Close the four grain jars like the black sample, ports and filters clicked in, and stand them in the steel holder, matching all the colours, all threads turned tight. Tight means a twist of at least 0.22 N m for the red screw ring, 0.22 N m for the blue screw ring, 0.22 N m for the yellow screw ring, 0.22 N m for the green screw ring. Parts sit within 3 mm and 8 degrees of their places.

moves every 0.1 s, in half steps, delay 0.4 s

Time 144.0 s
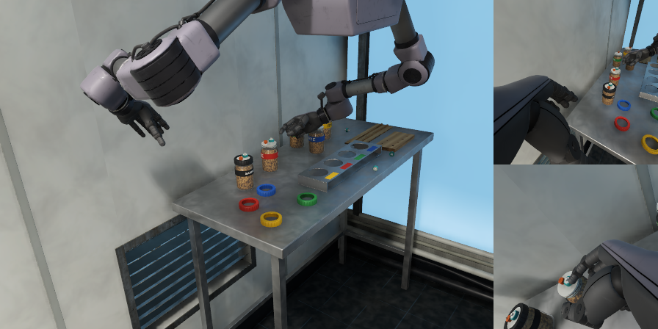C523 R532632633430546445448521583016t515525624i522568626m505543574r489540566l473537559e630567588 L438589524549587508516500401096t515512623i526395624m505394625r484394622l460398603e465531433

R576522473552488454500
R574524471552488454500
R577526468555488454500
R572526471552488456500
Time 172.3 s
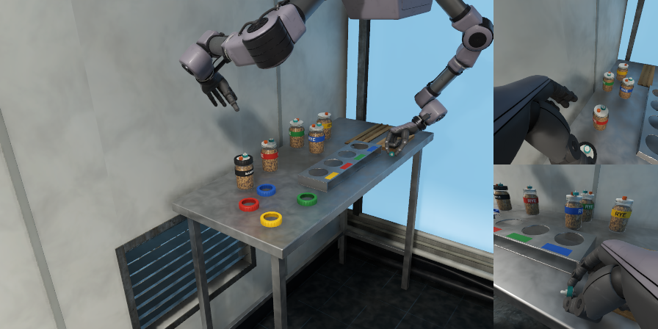C523 R633665654464584460417491555005t515533624i522561625m505544572r489540563l473538557e694554639 L483589592549587508516500401096t515512623i526395624m505394625r484394622l460398603e510531501

R449440542537478490500t503505499i500495499m500500497r500501498l500501498
R439454552540476490500t502507498i499494498
R429462561547474489500t501508498i499492498m500501498r500501499
R423464570554470490500t501509497i499491497m500501498r500501498l500501498
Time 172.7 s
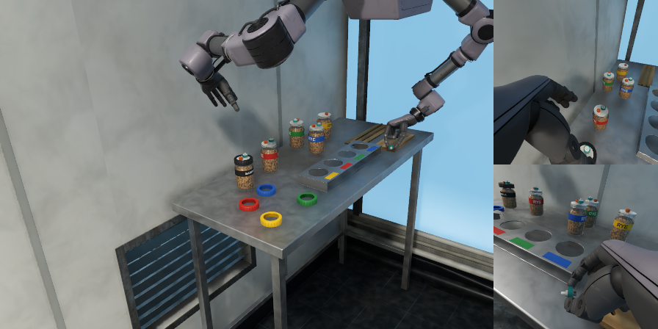C523 R630655657473591468412490546005t515532624i522561625m505544568r489540560l473538555e700546635 L483589592549587508516500401096t515512623i526395624m505394625r484394622l460398603e510531501

R423464573560468493500t502510497i499490497m500501498
R423466573564466498500t502511497m500500498r500501498
R426468570562466502500i499489496r500501499l500501499
R427470571561466506500r500501499
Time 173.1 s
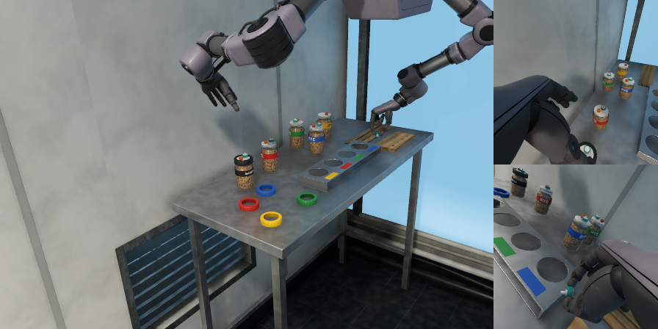C523 R617646671484599495404485524005t515532624i522561625m505545565r488541558l473539553e695551627 L483589591549587508516500401096t515512623i526395624m505394625r484394622l460398603e510531501

R428470573560464512500
R428470573559464516500
R428470576557466520500
R430470577552468523500
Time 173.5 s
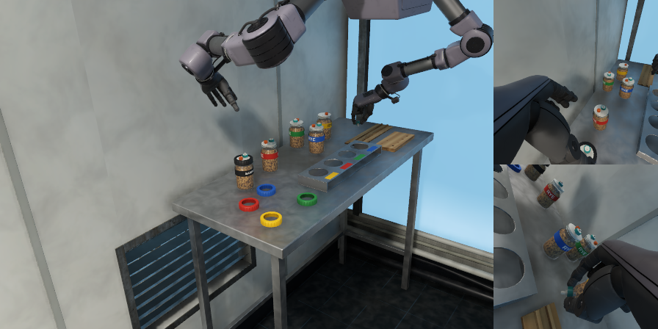C523 R601638688479592534402481491005t515533624i522560625m505545563r488543556l472540551e685559626 L483589592549587508516500401096t515512623i526395624m505394625r484394622l460398603e510531501

R433478574546470523500
R441494566535476519500
R455510551526482516500t503511497
R475522529517488512500
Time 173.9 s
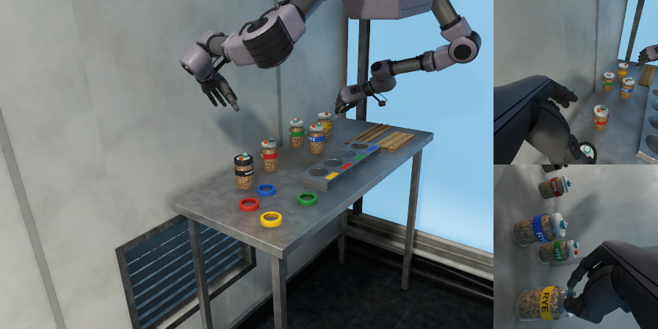C523 R585631704456567560411478459005t515532624i522560625m505545563r488543556l472540551e681564640 L483589591549587507516500401096t515512623i526395624m505394625r484394622l460398603e510531501

R491526511508492506500
R499516501503496503500t503510497i499492497
R500508500t503506498i500495498
Rt502505499i499496499m500500501r500499501l500499501
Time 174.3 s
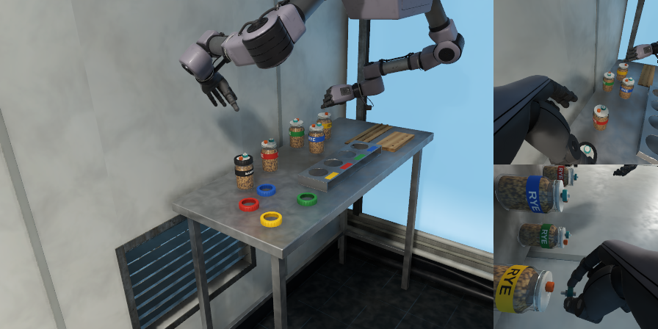C523 R574632715441548565420479444005t515532624i522560625m505545563r488543556l472540551e676567657 L483589592549587508516500401096t515512623i526395624m505394625r484394622l460398603e510531501

Rm500500502r500499502l500499502
Rm500499503r500499503
Rt501505499
R500500500501498501500
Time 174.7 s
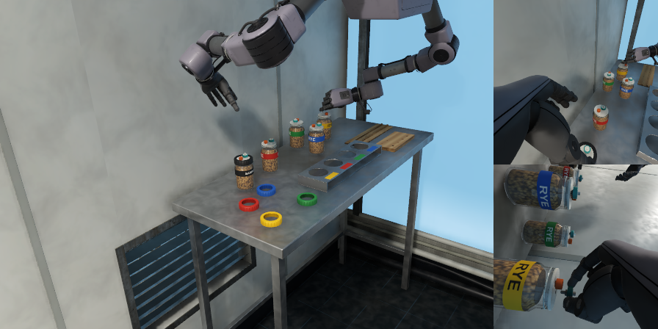C523 R574634716440547565421478442006t516532624i522561625m505545563r488543556l472540551e674568658 L483589592549587508516500401096t515512623i526395624m505394625r484394622l460398603e510531501

R500502500504498504500
R500502500504498504500
R500502500503500503500
R497502500
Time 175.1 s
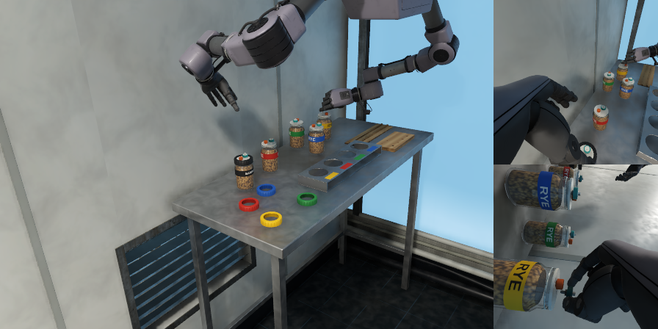C523 R574634715439546564422478442005t516532624i522561626m505544566r488542559l472539553e674568658 L483589592549587508516500401096t515512623i526395624m505394625r484394622l460398603e510531501

R497504500
R500506500
R500508500499500499500
R500508500
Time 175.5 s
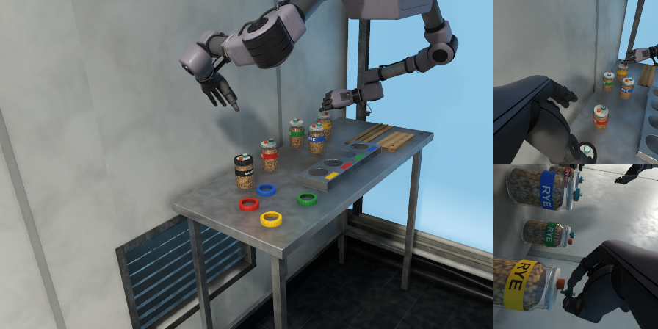C523 R574634716438543565423478441005t516532624i522561626m505544566r488542559l472539553e673568659 L483589592549587508516500401096t515512623i526395624m505394625r484394622l460398603e510531501

hold
hold
R500500500500498500500t501504499l500500501
R500500500t500502500i500498500
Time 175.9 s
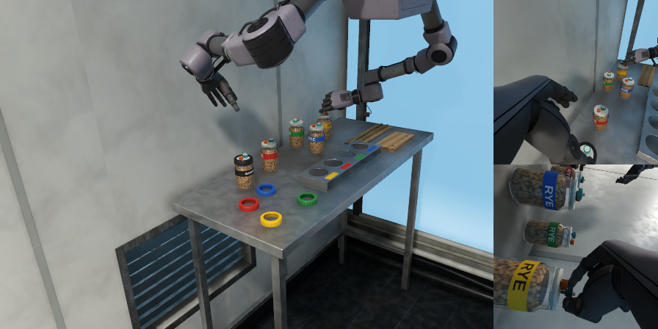C523 R574636716438544565422478441005t516532624i522561626m505544566r488542559l472539553e672569659 L483589592549587508516500401096t515512623i526395624m505394625r484394622l460398603e510531501

Rt500499500i500501500l500500499
Rl500500499
Rt500499500i500501500
Rt500499500i500501500
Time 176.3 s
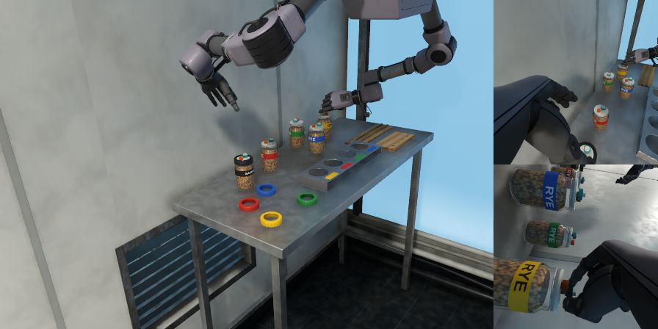C523 R574636716437544564423478440006t516532624i522562626m505544566r488542559l472539554e672569659 L483589592549587508516500401096t515512623i526395624m505394625r484394622l460398603e510531501

Rt500497500i500503500
Rt500496500i500504500
Ri500503500m500500503r500499502l500499502
Rm500500505r500499505l500499504
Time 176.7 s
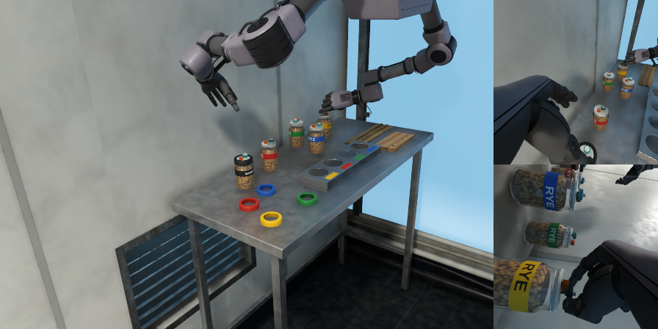C523 R574636716437544564423478440008t516531625i522563626m505544566r488542559l472539553e672569659 L483589592549587508516500401096t515512623i526395624m505394625r484394622l460398603e510531501

Rm500500506r500499505l500499505
Rm500500505r500499504l500499504
Rr500499503l500499503
R501502499r500500502
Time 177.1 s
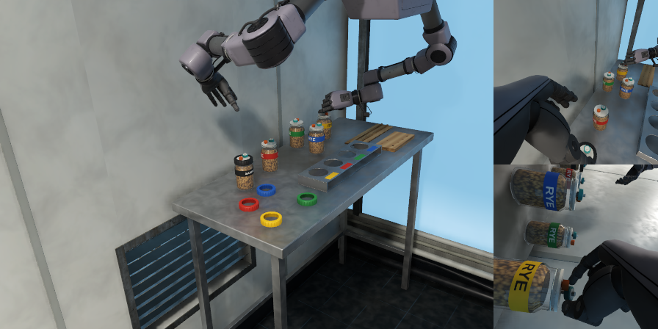C523 R574636716437544564423478440013t516527625i522567626m505544569r489541561l473538554e672569659 L483589592549587508516500401096t515512623i526395624m505394625r484394622l460398603e510531501

Rm500500501r500500501l500500501
hold
hold
hold
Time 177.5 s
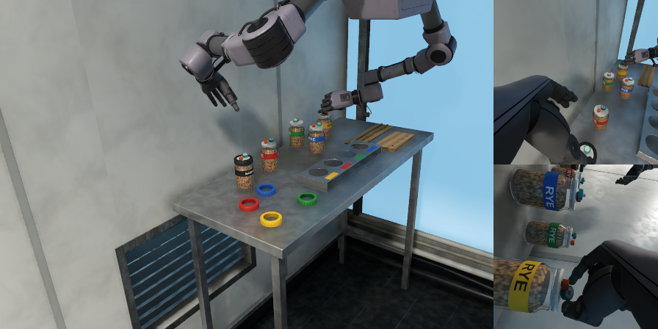C523 R574636716437544564423478440013t516527625i522567626m505543574r489540566l473537559e672569659 L483589592549587508516500401096t515512623i526395624m505394625r484394622l460398603e510531501

hold
hold
hold
R500500500499494496500t499499500
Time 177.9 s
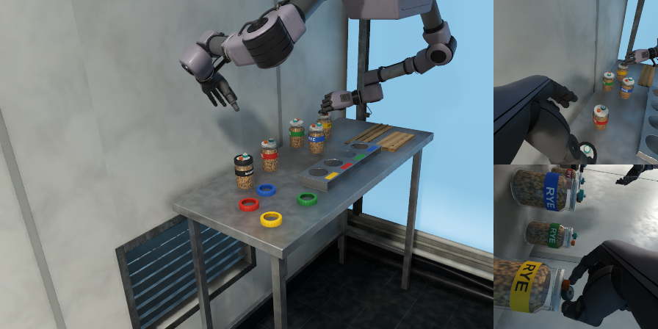C523 R574636715437544564423478440013t516527625i522567626m505543574r489540566l473537559e672569659 L483589592549587508516500401096t515512623i526395624m505394625r484394622l460398603e510531501

R501500501495490491500
R501498504491488487500
R501498504489486483500
R500496503488482481500
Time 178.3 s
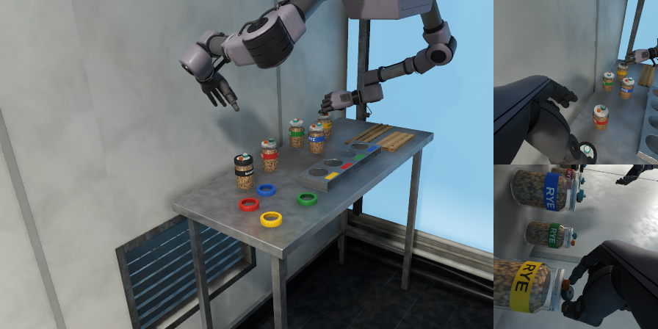C523 R574636715437545563424478439013t515527625i522567626m505543574r489540566l473537559e672569659 L483589592549587508516500401096t515512623i526395624m505394625r484394622l460398603e510531501

R501496504485480478500
R501498504485480478500
R501498504487480477500
R500498503488484481500
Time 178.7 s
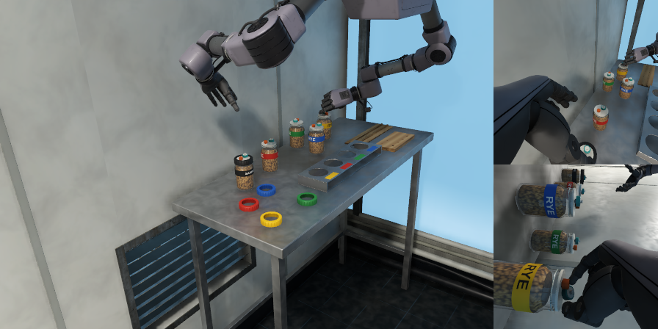C523 R574636715436556553428482433014t515526625i522567626m505543574r489540566l473537559e672568661 L483589592549587508516500401096t515512623i526395624m505394625r484394622l460398603e510531501

R501500501491490487500
R503502500496496493500
hold
hold
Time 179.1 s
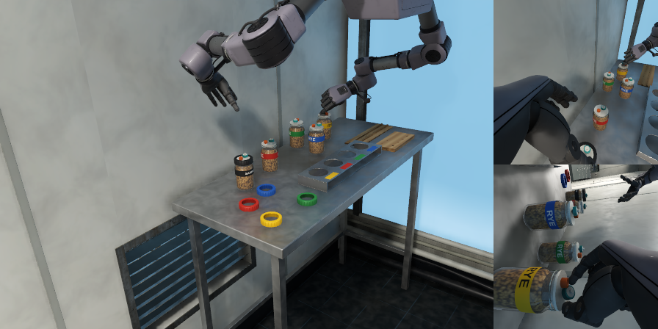C523 R575636716440570538436485425014t515526625i522567626m505543574r489540566l473537559e669569666 L483589592549587508516500401096t515512623i526395624m505394625r484394622l460398603e510531501

R500500500t501503500i500497500
Rt500506500i499494500
R500500500500498500500
Rt500505500i500494500
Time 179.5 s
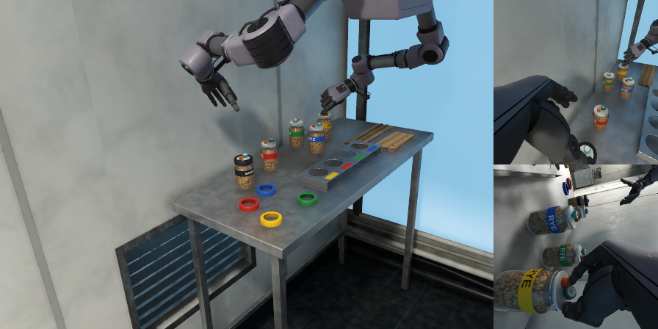C523 R575636716441573535437486424014t515526625i522567626m505543574r489540566l473537559e668569666 L483589592549587508516500401096t515512623i526395624m505394625r484394622l460398603e510531501

Rt500501499i500498499
Rt501505499i500494498m500500499r500500499
Rt501510497i499490496m500500497r500500497l500500498
Rt502512496i499488496
Ri499489496m500500497r500500497l500500497
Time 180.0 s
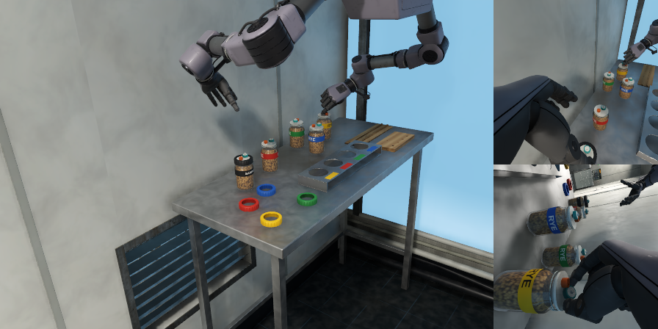C523 R575636716441573535437486423007t515531625i522562626m505543574r489540566l473537559e668569667 L483589592549587508516500401096t515512623i526395624m505394625r484394622l460398603e510531501

Rt502511497i499489496m500500497r500500497
Rm500500497l500500498
Rm500500497r500500497l500500498
hold
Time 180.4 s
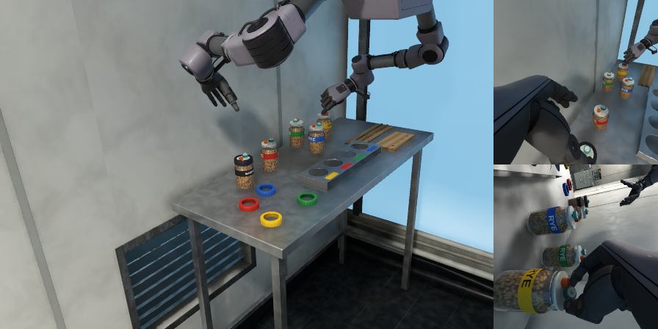C523 R575636716441573535437486423005t514532624i522560625m505543571r489540563l473537558e668569667 L483589592549587508516500401096t515512623i526395624m505394625r484394622l460398603e510531501

Rt503511497m500500497r500501497l500500498
hold
Rm500500497r500501498l500501498
hold
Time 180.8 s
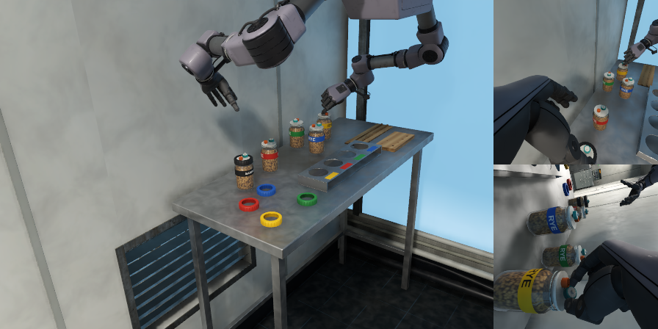C523 R575636716441573535437486423005t514532624i522560625m505544567r489540559l473537555e668569667 L483589592549587508516500401096t515512623i526395624m505394625r484394622l460398603e510531501

Rm500501498r500501499l500501498
hold
R499494501497504497500
R496486501493510490500m500501499r500501499l500501499
R493484501485518481500
R491486503475526471500
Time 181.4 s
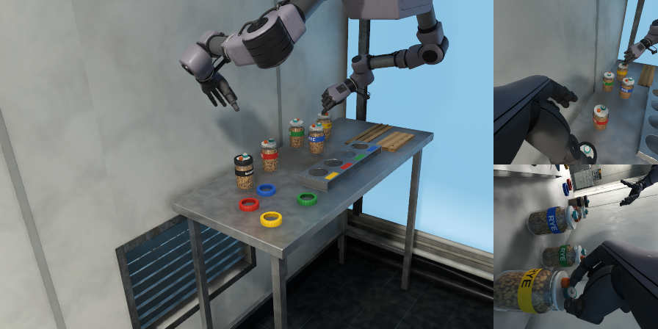C523 R575636716441573535437486423006t514532624i522560625m505544563r488542557l473539552e668569667 L483589592549587508516500401096t515512623i526395624m505394625r484394622l460398603e510531501

R490488504467532465500
R490490507464534465500
R490494507463536466500
R490494510461536468500
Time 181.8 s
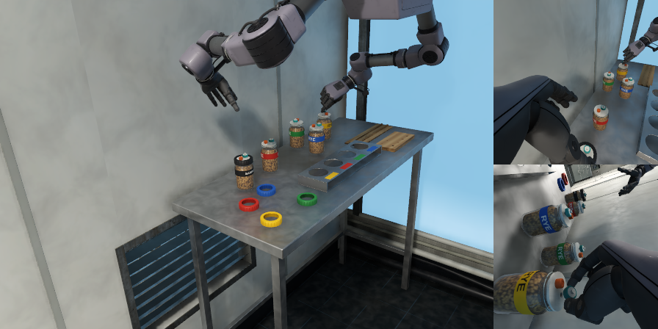C523 R575634716455583532427487433006t514532624i522560625m505545563r488543556l472540551e666570664 L483589592549587508516500401096t515512623i526395624m505394625r484394622l460398603e510531501

R491496508465530475500
R493502507474522484500
R494504503486512491500
R496504501493506496500
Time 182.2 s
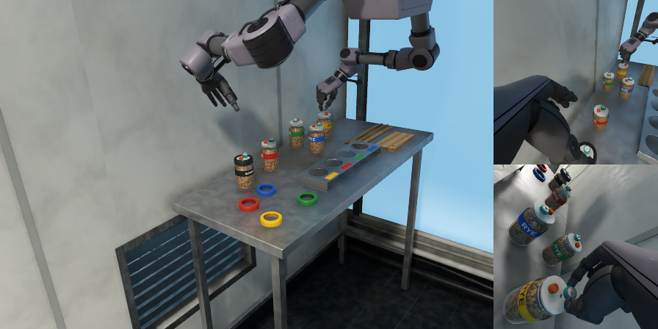C523 R573633717484597515410492456006t514532624i522560625m505545563r488543556l472540551e656574665 L483589592549587508516500401096t515512623i526395624m505394625r484394622l460398603e510531501

hold
hold
Rt504512497l500501500
hold
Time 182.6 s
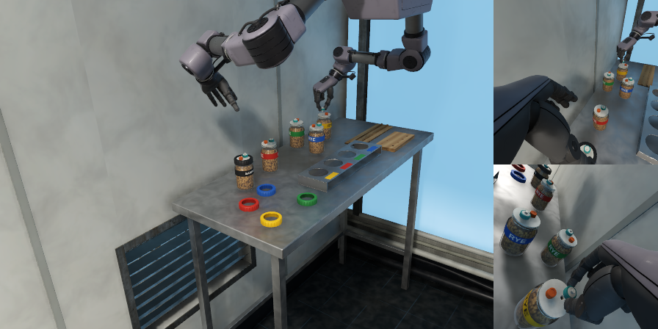C523 R573633717493600504406495467006t514532624i522560625m505545563r488543556l472540551e651575667 L483589592549587508516500401096t515512623i526395624m505394625r484394622l460398603e510531501

hold
R501502501
R501508501497498500500
R501510501
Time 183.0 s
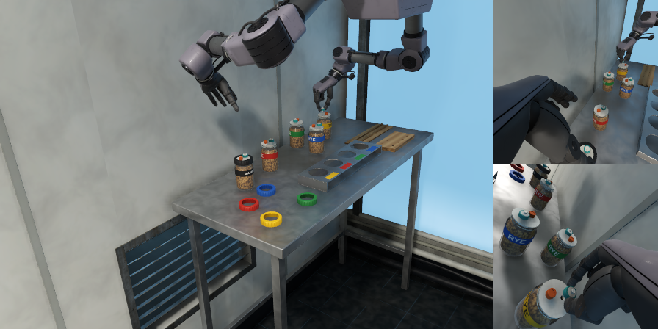C523 R573634717493600504406495467006t515532624i522560625m505545563r488543556l472540551e651575667 L483589592549587508516500401096t515512623i526395624m505394625r484394622l460398603e510531501

R501508501
R500508500
R500510500
hold
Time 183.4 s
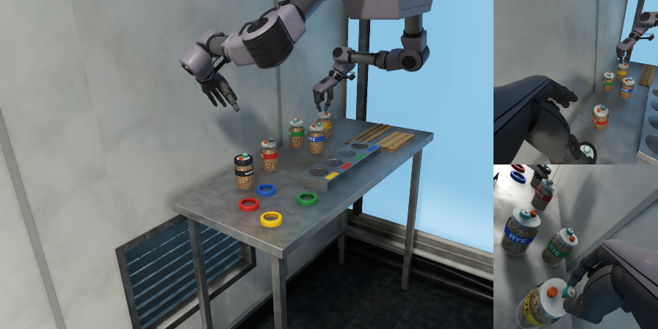C523 R573635718493600502406494467006t515532624i522560625m505545563r488543556l472540551e651575668 L483589592549587508516500401096t515512623i526395624m505394625r484394622l460398603e510531501

hold
R500500500
hold
hold
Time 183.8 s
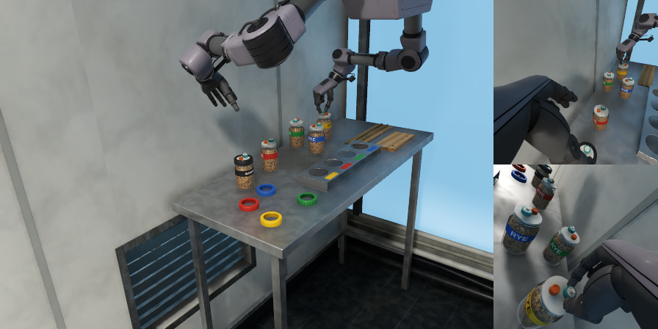C523 R573637718493600502406494467006t515532624i522560625m505545563r488543556l472540551e650575668 L483589592549587508516500401096t515512623i526395624m505394625r484394622l460398603e510531501

Rt501506498i499494498
R500500500500498500500t499500500i500499500
Rt500499500i500501500
hold
Rt501499500i500501500
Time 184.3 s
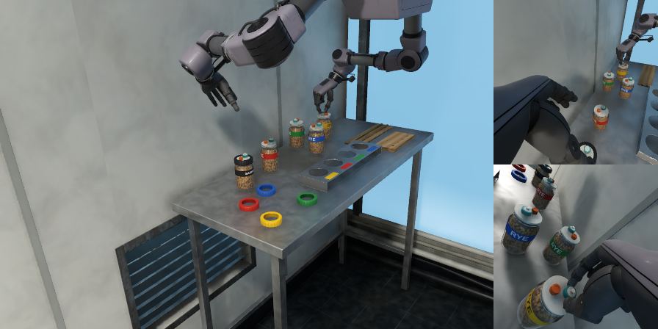C523 R573637718493600502406494467006t515532624i522560625m505545563r488543556l472540551e650575668 L483589592549587508516500401096t515512623i526395624m505394625r484394622l460398603e510531501

Ri500501500
Rt500496500i500504500
hold
Rm500499503r500499502l500499502
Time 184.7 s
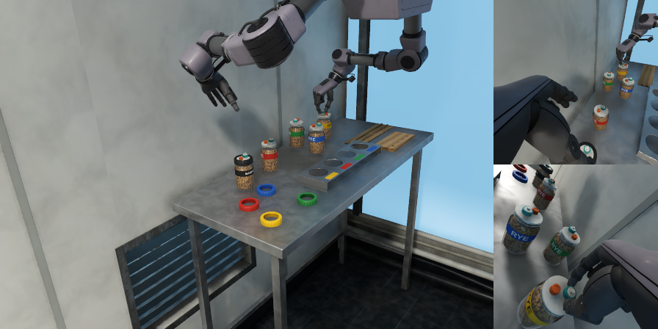C523 R573637718493600502406494466009t515530624i522562626m505545563r488543556l472540551e650575668 L483589592549587508516500401096t515512623i526395624m505394625r484394622l460398603e510531501

Rt500499500m500499506r500498506l500499504
Rr500497507l500499504
R500492500m500500506r500498506l500499505
R500482500m500500505r500500505l500499504
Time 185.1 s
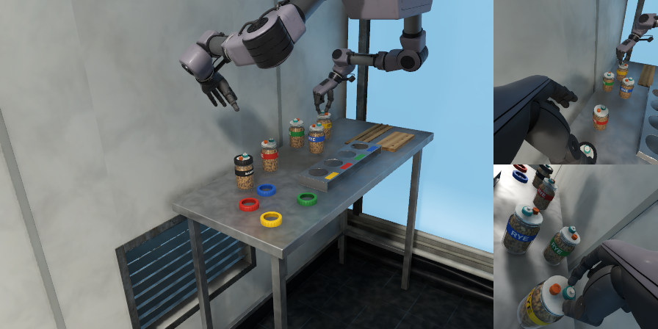C523 R573637718493600502406494466014t515527624i522566626m505545563r488543556l472540551e650575668 L483589592549587508516500401096t515512623i526395624m505394625r484394622l460398603e510531501

R501476501m500499505r500500503l500499504
R504476507499504501500
R513474529496520504500r500500501
R522476553493538507500m500500501l500499501
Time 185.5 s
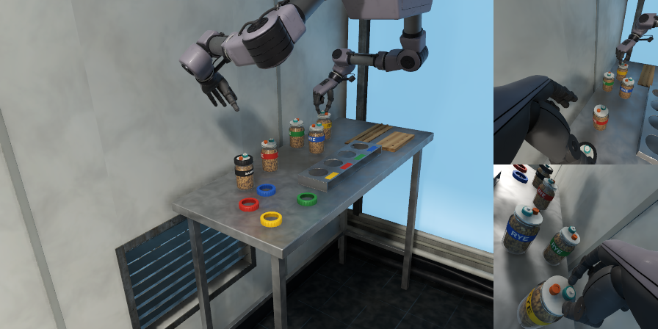C523 R573635718493600502406494466014t515526624i522566626m505544570r489540563l473539556e651574668 L483589592549587508516500401096t515512623i526395624m505394625r484394622l460398603e510531501

R531480565491552511500
R530484567492558515500
R531486565494562517500
R529486560495560515500
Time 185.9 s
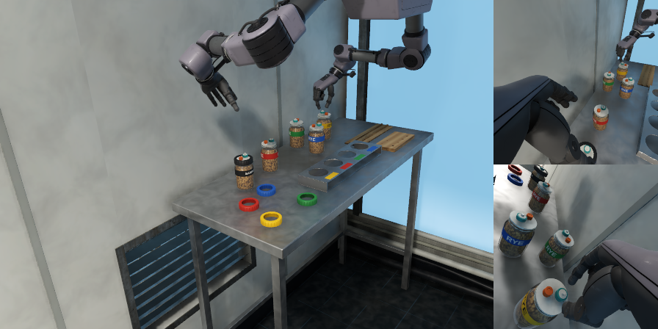C523 R575630721492600501404492475014t515526624i522566626m505543574r489540566l473538559e657572672 L483589591549587508516500401096t515512623i526395624m505394625r484394622l460398603e510531501

R528486559498558516500
R525488556500552514500
R521492543500538511500
R515494530501526507500
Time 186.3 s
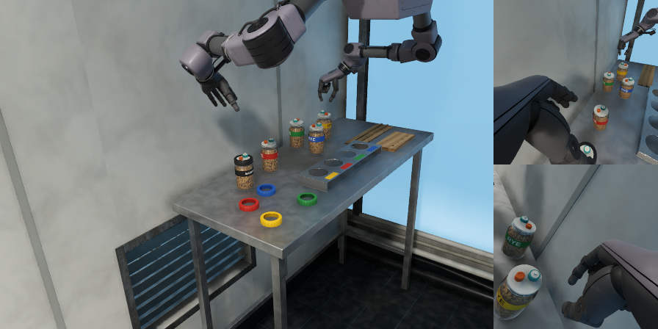C523 R580626735482598501403482517014t515526624i522566626m505543574r489540566l473537560e668566675 L483589592549587508516500401096t515512623i526395624m505394625r484394622l460398603e510531501

R509498519503514503500
hold
R501500501
hold
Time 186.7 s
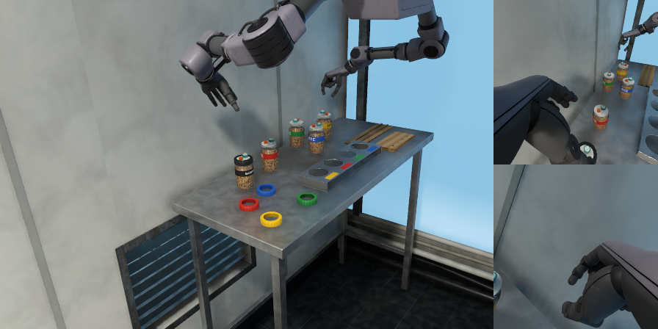C523 R585624746474596507416474547014t515526624i522566626m505543574r489540566l473537560e672565674 L483589592549587508516500401096t515512623i526395624m505394625r484394622l460398603e510531501

hold
hold
B499503500
B496512500
B492524500
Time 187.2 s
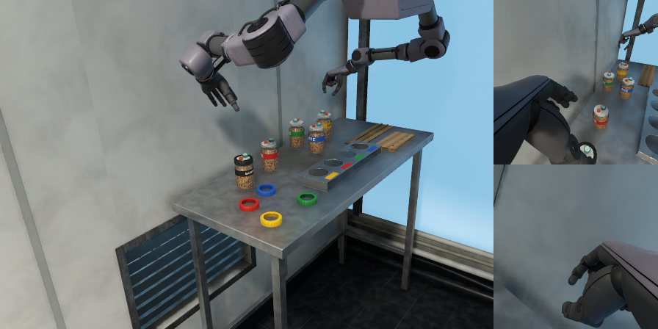C523 R586624747474596509418473550014t515526624i522566626m505543574r489540566l473537560e672565673 L483589592549587508516500401096t515512623i526395624m505394625r484394622l460398603e510531501

B488536500
B485547500
B482555500
B480560500
B480562500
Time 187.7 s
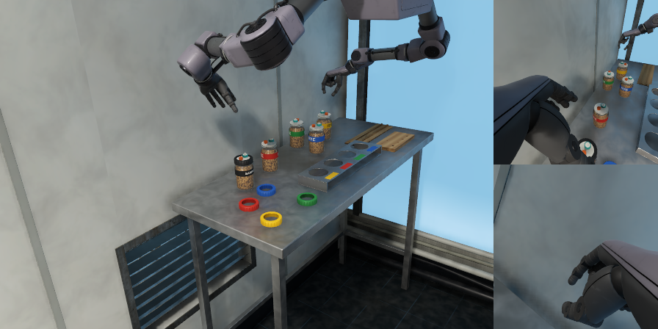C523 R583624741474596509418473550014t515526624i522566626m505543574r489540566l473537560e668565665 L481589586549587508516500401096t515512623i526395624m505394625r484394622l460398603e507531492

B480561500
R499500501 B481557500
B483552500
B486543500
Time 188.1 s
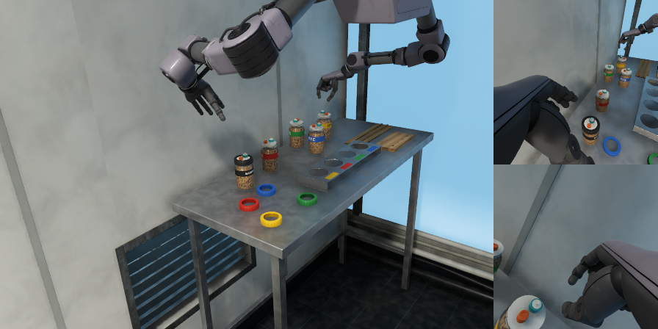C523 R574624718474596509418473550014t515526624i522566626m505543574r489540566l473537560e658565641 L471589562549587507516500401096t515512623i526395624m505394625r484394622l460398603e497531469

B489533500
B493521500
B497508500
hold
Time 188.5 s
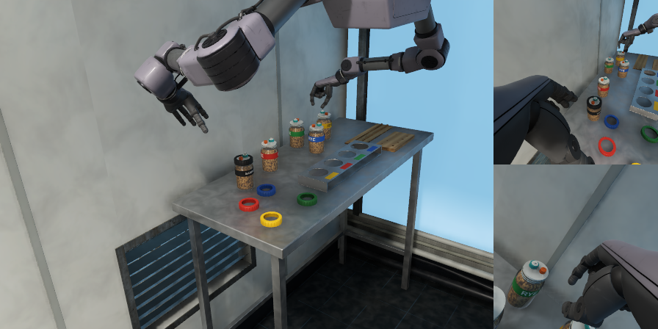C523 R564624695474596509418473550014t515526624i522566626m505543574r489540566l473537560e649565619 L461589539549587507516499401096t515512623i526395624m505394625r484394622l460398603e488531447

hold
hold
hold
hold
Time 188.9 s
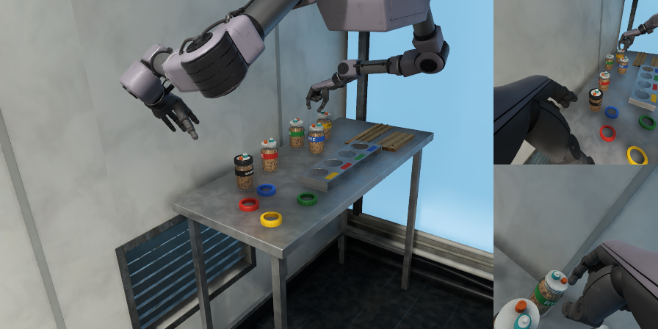C523 R561624688474596509418473550014t515526624i522566626m505543574r489540566l473537560e647565614 L458589532549587508516500401096t515512623i526395624m505394625r484394622l460398603e486531442

Rt505502500i500505501m500500501
Rt527513498i502526500m500499515r500499507l500500501
Rt547533485i505547493m500529545r500508533l500499513
Rt546551469i507565475m500581544r497550553l496522539
Rt522559457m500602515r492594532l487566537
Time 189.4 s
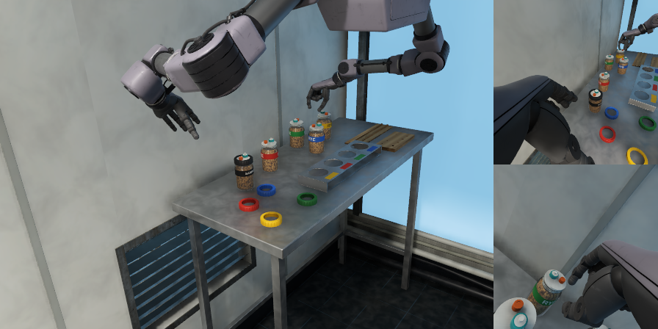C523 R561624688474596509418473550014t516526624i522567626m505543574r489540566l473537560e647565614 L458589532549587508516500401096t515512623i526395624m505394625r484394622l460398603e486531442

Rt496548463m500579487r491596498l483582512
Rt485529478i501509492r494560477l487561490
Rt491510494i500500501m500508494
Rt496495505i497478517m500480512r500495503l499503497
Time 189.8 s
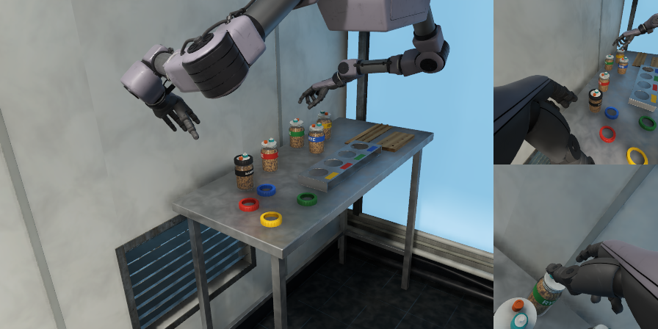C523 R561624688474596509418473550033t571574596i529632608m505614625r486585621l470557599e647565614 L458589532549587508516500401096t515512623i526395624m505394625r484394622l460398603e486531442

Rt494479512i494444528m500432515r505452521l504480511
Rt483465511i492423521m500403483r508409503l513439508
Rt471455503i494434507m500421457r507410464l515426482
Rt470461495m500462456r504445451l511444461
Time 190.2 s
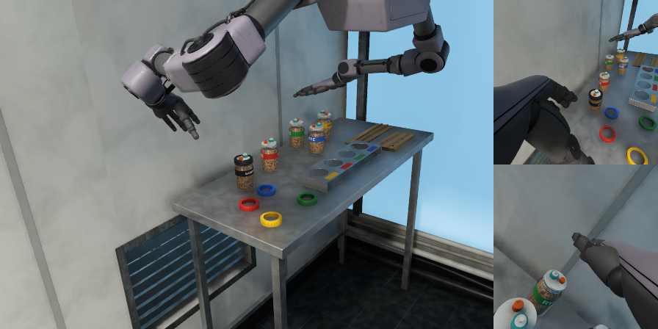C523 R561624688474596509418473550024t558601577i529635606m505644611r480642600l457618590e647565614 L458589532549587508516500401096t515512623i526395624m505394625r484394622l460398603e486531442

Rt481476495l504477465
Rt492490496m500498493
Rt496497497i500495499m500500495r500499494l500499494
R503500506t497498498i500495499r500500495l500500495
